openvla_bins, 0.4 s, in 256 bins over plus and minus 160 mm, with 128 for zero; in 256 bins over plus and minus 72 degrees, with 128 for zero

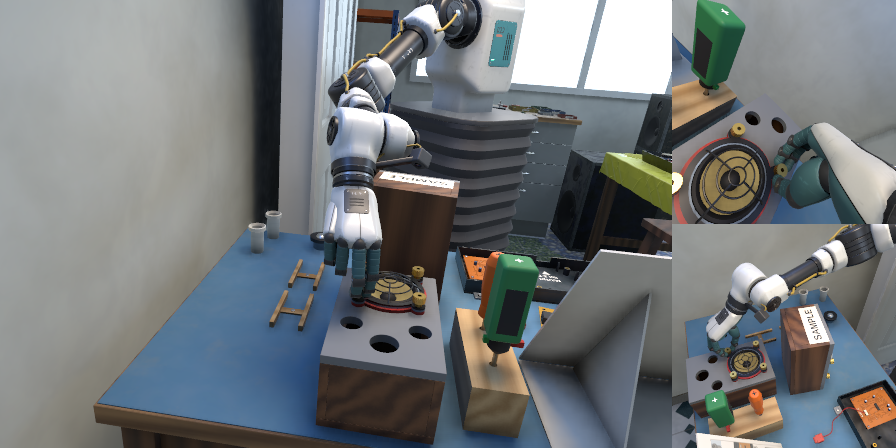R 33 87 655, -7 93 36, 5 37 -93, 10, tips 15 36 123, 24 61 125, 6 61 124, -10 40 61, -21 40 55. Base. Camera 456, 7 -93 -36

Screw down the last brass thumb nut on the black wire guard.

129 128 128 124 189 152 0 128 127 128 128 128 128 128 129 129 128 128 125 128 129 126 128 128 128
